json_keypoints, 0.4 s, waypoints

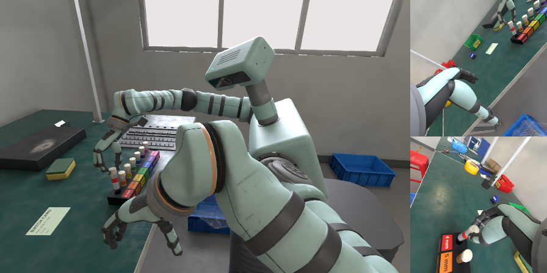R 595 163 117, -17 14 -98, 57 82 2, 13, tips 13 26 105, 21 53 106, 5 51 105. L 355 434 193, 0 0 -100, -100 0 0, 81, tips 13 10 103, 18 -89 104, 3 -90 105. Base. Camera 224 648 494, 17 -88 -44, -98 -19 1
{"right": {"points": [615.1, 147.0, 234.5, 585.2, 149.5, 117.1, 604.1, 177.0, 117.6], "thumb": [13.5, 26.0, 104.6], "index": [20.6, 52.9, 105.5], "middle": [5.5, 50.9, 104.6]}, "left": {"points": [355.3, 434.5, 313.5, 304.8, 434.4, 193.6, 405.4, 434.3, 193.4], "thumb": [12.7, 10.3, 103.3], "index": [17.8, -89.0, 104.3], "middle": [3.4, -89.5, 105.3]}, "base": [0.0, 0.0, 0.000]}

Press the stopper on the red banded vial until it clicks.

{"right": {"points": [617.4, 166.7, 234.5, 589.5, 160.3, 117.5, 600.8, 176.7, 115.6], "thumb": [14.0, 40.1, 100.4], "index": [19.8, 48.6, 104.4], "middle": [4.5, 42.9, 101.6]}, "base": [0.0, 0.1, 0.000]}
